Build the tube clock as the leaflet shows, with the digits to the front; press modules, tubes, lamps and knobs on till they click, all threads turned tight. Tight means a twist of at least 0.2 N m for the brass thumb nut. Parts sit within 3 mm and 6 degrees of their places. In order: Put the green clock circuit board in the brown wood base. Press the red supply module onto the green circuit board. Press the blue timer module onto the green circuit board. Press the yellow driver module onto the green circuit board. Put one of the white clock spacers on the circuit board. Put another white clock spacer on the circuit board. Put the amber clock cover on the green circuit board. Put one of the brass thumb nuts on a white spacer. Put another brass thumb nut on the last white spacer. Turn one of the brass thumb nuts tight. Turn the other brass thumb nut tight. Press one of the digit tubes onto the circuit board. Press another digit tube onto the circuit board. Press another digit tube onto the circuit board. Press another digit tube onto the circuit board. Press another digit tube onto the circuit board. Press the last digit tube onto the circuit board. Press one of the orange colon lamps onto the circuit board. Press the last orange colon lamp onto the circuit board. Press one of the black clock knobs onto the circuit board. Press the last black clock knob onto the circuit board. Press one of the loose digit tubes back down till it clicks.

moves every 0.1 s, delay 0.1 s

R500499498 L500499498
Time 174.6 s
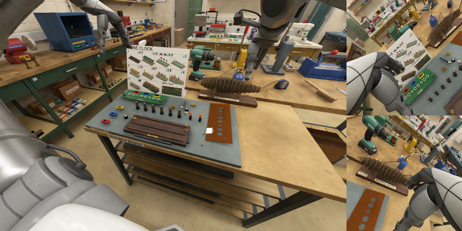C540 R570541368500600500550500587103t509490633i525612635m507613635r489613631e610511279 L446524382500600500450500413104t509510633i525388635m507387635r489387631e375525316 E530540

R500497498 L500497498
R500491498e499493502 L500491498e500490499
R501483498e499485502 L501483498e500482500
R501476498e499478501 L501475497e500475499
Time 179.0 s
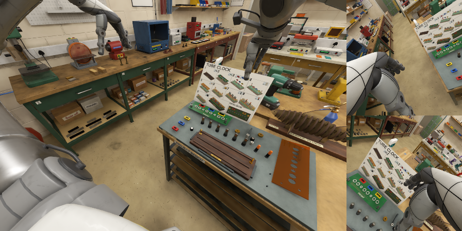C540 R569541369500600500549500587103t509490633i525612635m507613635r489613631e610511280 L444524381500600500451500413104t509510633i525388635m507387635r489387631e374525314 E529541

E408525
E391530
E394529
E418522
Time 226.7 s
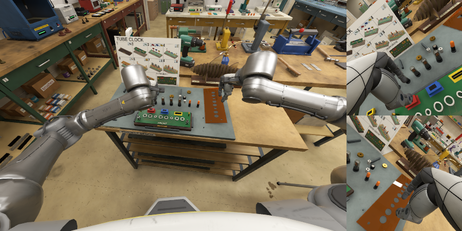C549 R557595364499600500493500600013t515530635i516571635m507547581r489543572e637563296 L473605368500600503489502401016t515472634i517426635m507453579r489457571e396592308 E496550

L447504517m500500501e466491480
L447507517
L448510516500500500500
L448512516
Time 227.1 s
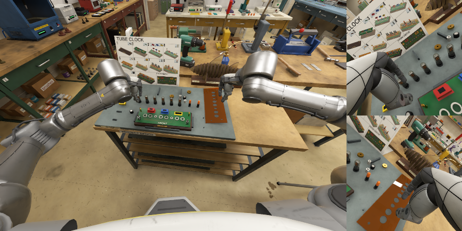C549 R558595364499600500493500600013t515530635i516571635m507547581r489543572e637563296 L451606375500600501488501401016t515472634i517426635m507453580r489457571e382588299 E496550

L449514516500500500500
L452516515
L458517513500500501500
L471517509
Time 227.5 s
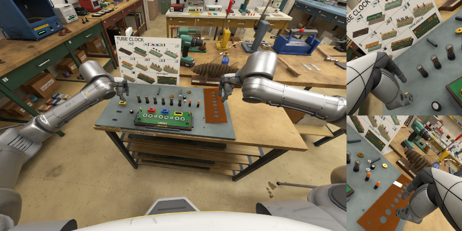C549 R558595364499600500493500600013t515530635i516571635m507547581r489543572e637563296 L431612382500600500488500401016t515472634i517426635m507453580r489457571e373586291 E496550

L484514504
L495508501
hold
L501499499
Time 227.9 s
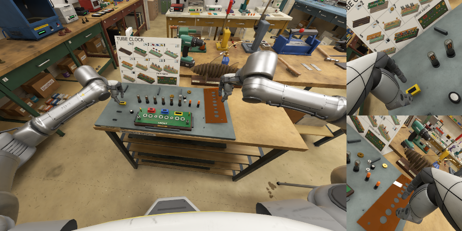C549 R558595364499600500493500600013t515530635i516571635m507547581r489543572e637563296 L422618385500600500488500401016t515472634i517426635m507453580r489457571e371587287 E496550

hold
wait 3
L501499499
hold
hold
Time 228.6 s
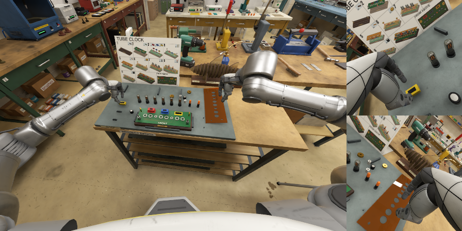C549 R558595364499600500493500600013t515530635i516571635m507547581r489543572e637563296 L423618385499600500488500401016t515472634i517426635m507453580r489457571e371588288 E496550

hold
L500502499500500499500
L500506499499500499500
L500510498
L500511498
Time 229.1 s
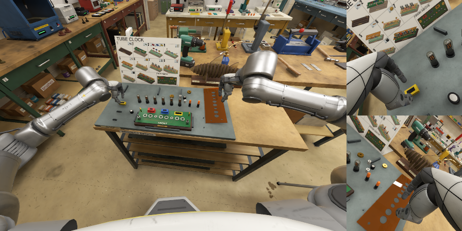C549 R558595364499600500493500600013t515530635i516571635m507547581r489543572e637563296 L423619385500600500488500401016t515472634i517426635m507453580r489457571e371588288 E496550

L500512499
L500512499
L500509499
L500505499
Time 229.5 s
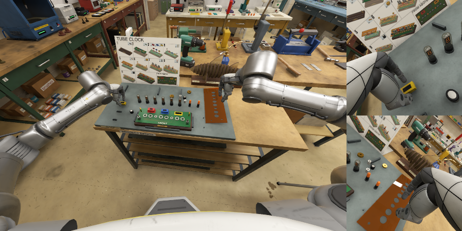C549 R558595364499600500493500600013t515530635i516571635m507547581r489543572e637563296 L423625385500600499488499401016t515472634i517426635m507453580r489457571e372591287 E496550

hold
hold
hold
Lt500498500i499503500
Lt501496500i500504500
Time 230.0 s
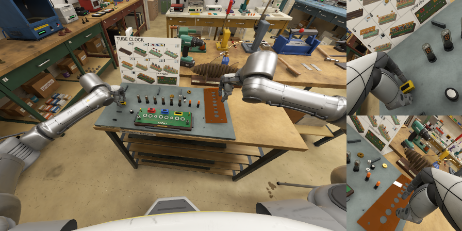C549 R558595364499600500493500600013t515530635i516571635m507547581r489543572e637563296 L423626385500600499488499401016t515472634i517426635m507453580r489457571e372591286 E496550

Li500505500
Lt500497500i500505500
Lt500498501i500505500
Lt500498501i500505500
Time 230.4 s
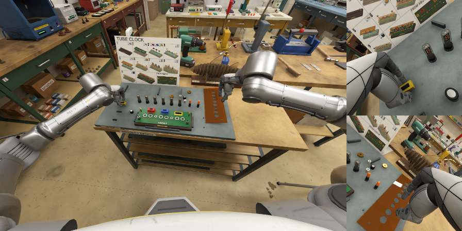C549 R558595364499600500493500600013t515530635i516571635m507547581r489543572e637563296 L423626385500600499488499401009t516468634i517432636m507453580r489457571e372591286 E496550

Lt500496500i500503500
Lt501494500i500500499
Lt501490497i502511497m500500499
Lt503473489i505529488m500500497r500500497
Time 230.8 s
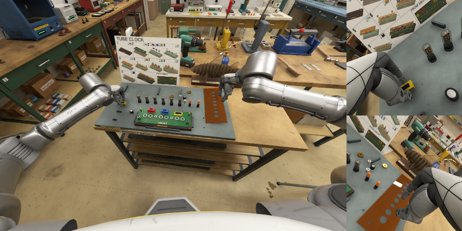C549 R558595364499600500493500600013t515530635i516571635m507547581r489543572e637563296 L423626385500600499488499401007t516466635i517433636m507453580r489457571e372591286 E496550

Lt505459479i509542477m500500496
Lt506456476i509545472m500500496r500500497
R497498501501497500500 L501496499t506456476i508545472m500500497r500500497
R492496504501493500500 L501489498t506457476m500500497r500500497
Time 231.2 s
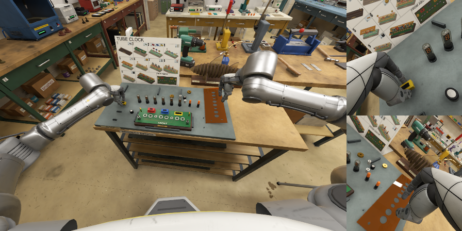C549 R558595364499600500493500600013t515530635i516571635m507547581r489543572e637563296 L423626385500600499488499401003t516463634i517434635m507453576r489456568e372591286 E496550

R487496508500488500500 L509483496t506458477m500500497r500500497
R482497511500484500500 L524479493t505459477i510547471m500500497r500499497
R480499512500481500500 L538480489t505459478m500500497r500499497e512498516
R479499513501481500500 L546483486t505459478m500500497r500499497e517501519
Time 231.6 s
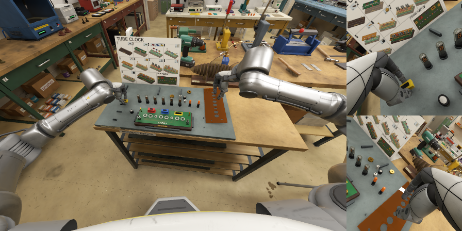C549 R552594368500600500475500597013t515530635i516571635m507547581r489543572e635563299 L429619383500600500488500401003t517462633i517433636m507453572r489456564e373590288 E496550

R478500513501481500500 L551486485t505460478m500500497e522504521
R479501513500481501500 L552490484t505459478m500499498r500499498
R479501513500480501500 L552491484t505459478m500499498r500498499
R479501512500480501500 L551492484t505459478m500499499
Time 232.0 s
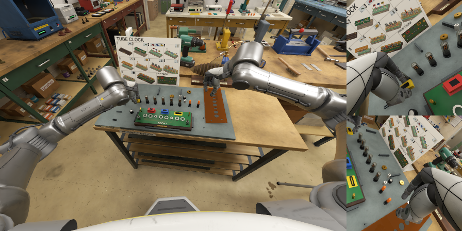C549 R543595374500600500449500586013t515530635i516571635m507547581r489543572e630564305 L450615377500600500488500401003t517462633i517433636m507452569r489455561e381591296 E496550

R478502512501481500500 L552493485t505460478
R478502513501481500500 L552494484t505460478
R478503513500481501500 L552496484t505460478
R478503513500481501500 L552496484t505460478e538503520
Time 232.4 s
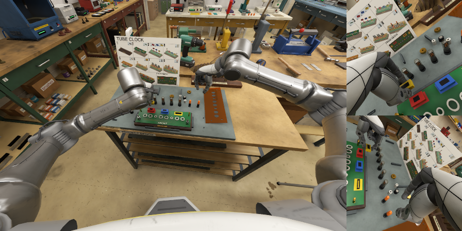C549 R534596379500600500427500568013t515530635i516571635m507547581r489543572e624564311 L471612371500600500488500401003t517462633i517433636m507452568r489453560e394595304 E496550

R479504513501481500500 L552498484t505460478e540502518
R479505512501481500500 L551499485t505460478e541502516
R478506512500481500500 L550501485t504460478
R478508512500481500500 L547504485t504460478
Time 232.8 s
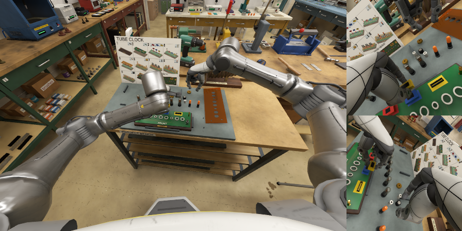C549 R525599385500600500411500546013t515530635i516571635m507547581r489543572e615565319 L493612365500600500488500401003t517462633i517433636m507452568r489453560e410596312 E496550

R481509511501483500500 L537508488t504460478
R486511508501488501500 L522511492t504460478
R491509504500493500500 L510510495t504460478i510548470
R495505500500497500500 Lt504460478
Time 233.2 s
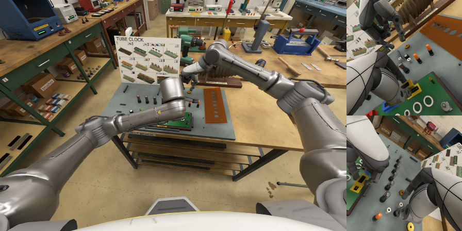C549 R518603389500600500403500526013t515530635i516571635m507547581r489543572e606566325 L506616361500600499488499401003t517462633i517433636m507452568r489453560e423598314 E496550

Lt504460478
Lt504460478
Lt504460478
Lt504460478
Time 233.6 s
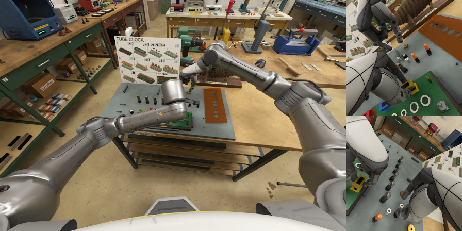C549 R518604389500600500403500525013t515530635i516571635m507547581r489543572e605567325 L507617361500600499488499401003t517462633i517433635m507452568r489453560e424599314 E496550

Lt504460478
L498499500t504460478
Lt504460478
L498499499t504460478
Lt504460478
Lt504460478
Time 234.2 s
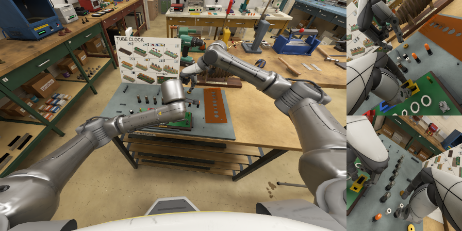C549 R518604389500600500403500525013t515530635i516571635m507547581r489543572e605567325 L506617361500600499488499401003t517462633i517433635m507452568r489453560e424599314 E496550

L499500499t504460478
L499502498503500500500t504460478
L498504496505500500500t504460479
L498505496t504460479
L499506497t504460479
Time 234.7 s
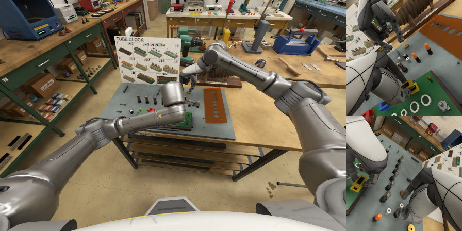C549 R518604389500600500403500525013t515530635i516571635m507547581r489543572e605567325 L506618361500600503488503401003t517462633i517433635m507452568r489453560e423600313 E496550

L500507499t504460479
L499509499t504460479
L499510499t504460479
L499513499t504460479
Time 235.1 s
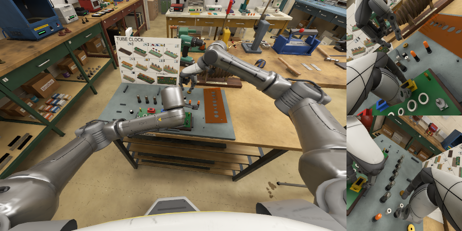C549 R518604390500600500403500525013t515530635i516571635m507547581r489543572e605567325 L506620361500600504488504401003t517462633i517433635m507452568r489453560e422602312 E496550

L499517499t504461479e496504496
L499519500499500500500t506459476i510547473
R500500501 L499519500t506459477
L499517500t506460477
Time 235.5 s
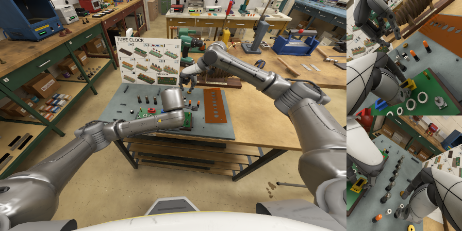C549 R518604390500600500403500525013t515530635i516571635m507547581r489543572e605567327 L507621362501600505488505401003t517460633i517432635m507452568r489453560e422602312 E496550

L499509501t505460477i510548473
L499501501t505460478
L499499500t505460477
Lt505460477
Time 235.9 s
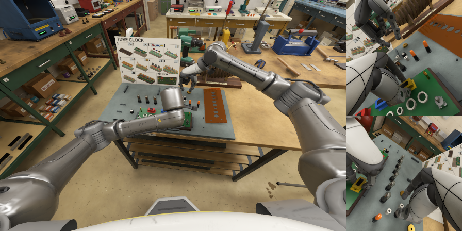C549 R518605390500600500403500525013t515530635i516571635m507547581r489543572e604567326 L506621361501600504488504401003t517460632i517431635m507452568r489453560e422602312 E496550

Lt506459477
L499500500t506459477
R499500499 Lt504468485i507538483
R499507499 Lt501489496i502514496
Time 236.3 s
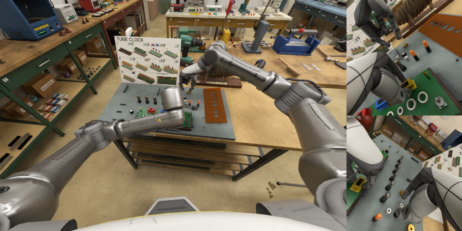C549 R518604390500600500403500525013t515530635i516571635m507547581r489543572e605567326 L506620361501600504488504401003t517460633i517431635m507452568r489453560e422602312 E496550

R499516499 L499499500t500500499i500499500
R498525499 L499499499t500500499
R498528499 Li500499500
R498525499 L499498499t500499500i500499500
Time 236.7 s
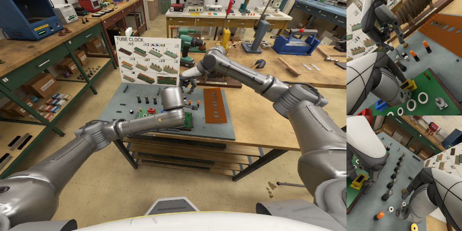C549 R518610390500600500403500525013t515530635i516571635m507547581r489543572e604570325 L506620361501600504488504401007t516464633i517430635m507452568r489453560e422602312 E496550

R499517499 L499497499t500501500i500497500
R499508498 L499494499t499506501i500494500m500501503r500501503
L499490499t499509501i500496500m500501506r500501506
L497478498m500500506r500501506
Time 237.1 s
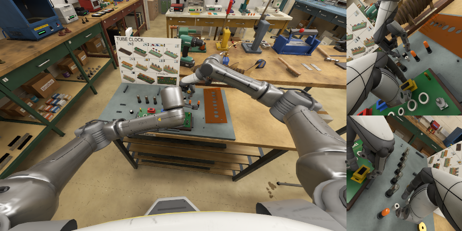C549 R517618390500600500403500525013t515530635i516571635m507547581r489543572e604574323 L506620361501600504488504401010t516466633i517426635m507452569r489454561e422601312 E496550

R500499499 L492467498500499500500t500503500i500501500m500500507r500501506
L480462498499498500500i500502500m500500502r500502504e490483510
L468463497499496500500m500500502r500502503e476475510
L457468496499495500500t500500501m500500502r500501502e458464509
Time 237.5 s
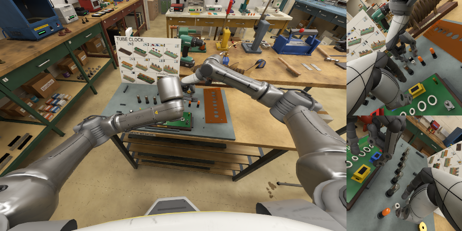C549 R517618390500600500403500525013t515530635i516571635m507547581r489543572e604574323 L503608360501600504489504401017t515472634i517425635m507453576r489456569e421597315 E496550

L451473496499494500500e447455505
L448480496498494501500m500500502e441451499
L447484496498494501500m500500502e439447492
L448489496498494500500e446456485
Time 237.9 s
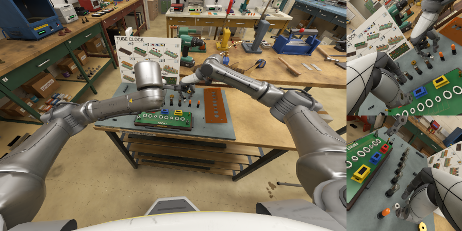C549 R518618390500600500403500525013t515530635i516571635m507547581r489543572e604574323 L484597359500600503497503400017t515472635i517426635m507453578r489457571e402580317 E496550

L450493496498494500500e454474479
L460498496498495500500
L473503497499496501500
L487504498
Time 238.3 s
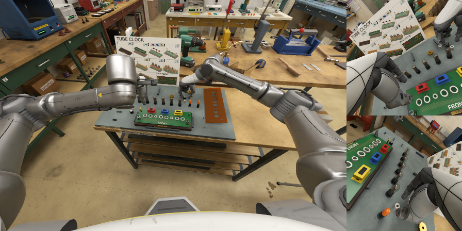C549 R518618390500600500403500525013t515530635i516571635m507547581r489543572e604574324 L465594358500600500505500400016t515472635i517426635m507453580r489457571e383568309 E496550

L496501499
L500499499500500500500
hold
R500500499 Lt500498500i499501500
